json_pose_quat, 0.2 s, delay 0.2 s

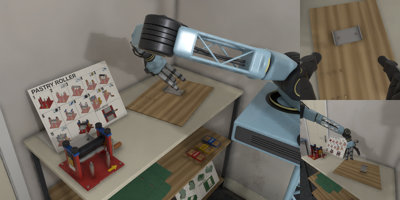R 711 -142 997, -9 -54 -83, -99 15 1, 132, tips 0 -78 176, 30 125 157, 0 77 178, -30 124 157. Camera -66 1014 1707, 51 -68 -52, -80 -60 -1
{"arm": {"position": [0.711, -0.142, 0.997], "rotation": [0.221, 0.625, -0.725, 0.184], "gripper": 0.132, "thumb": [0.000, -0.078, 0.176], "index": [0.030, 0.125, 0.157], "middle": [0.000, 0.077, 0.178], "ring": [-0.030, 0.124, 0.157]}}

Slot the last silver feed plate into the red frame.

{"arm": {"position": [0.705, -0.237, 0.942], "rotation": [0.198, 0.710, -0.640, 0.216], "thumb": [0.000, -0.079, 0.176], "ring": [-0.030, 0.125, 0.158]}}
